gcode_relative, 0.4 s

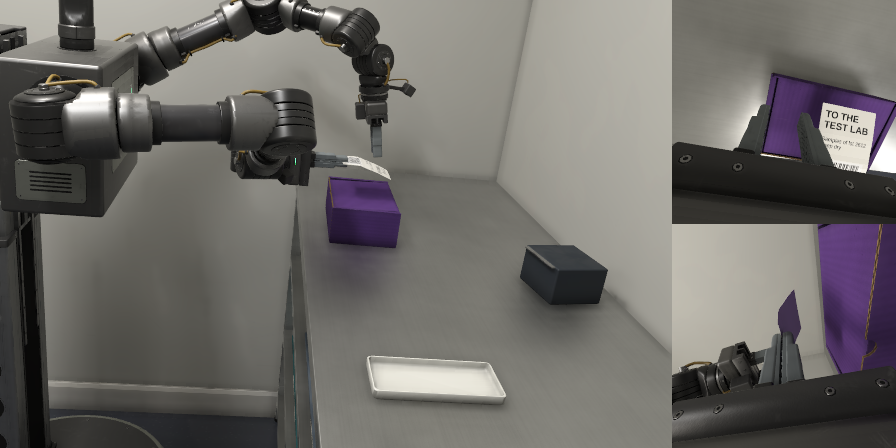R 585 95 156, 100 6 0, 0 0 -100, 0. L 678 190 164, 17 -1 -99, -6 -100 0, 34. Base. Camera 383 -1336 543, 13 93 -35, 99 -10 11

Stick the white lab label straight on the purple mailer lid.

T1 G91 G1 X1.8 Y2.3 Z-30.4 A0.0 B0.0 C0.0 S0.0
T2 G91 G1 X0.0 Y-18.8 Z-7.0
